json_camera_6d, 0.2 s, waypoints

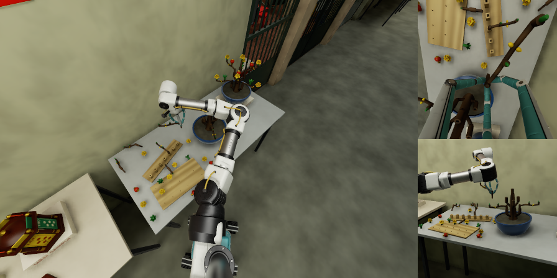R -189 -104 1012, 5 48 88, -37 -81 46, 9, tips 0 -10 199, 9 6 199, -10 6 199. Base. Head -83 58. Camera 1054, 0 -53 -85
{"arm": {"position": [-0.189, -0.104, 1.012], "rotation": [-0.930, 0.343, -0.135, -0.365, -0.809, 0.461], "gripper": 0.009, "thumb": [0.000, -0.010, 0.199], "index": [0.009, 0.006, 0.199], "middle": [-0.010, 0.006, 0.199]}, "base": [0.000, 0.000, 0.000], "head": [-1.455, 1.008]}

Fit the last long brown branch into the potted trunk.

{"arm": {"position": [-0.125, -0.145, 1.026], "rotation": [-0.994, 0.067, 0.087, -0.013, -0.861, 0.509], "gripper": 0.000, "thumb": [0.000, 0.003, 0.194], "index": [-0.008, -0.005, 0.191], "middle": [0.010, -0.004, 0.191]}, "base": [0.000, 0.000, 0.001], "head": [-1.454, 1.008]}
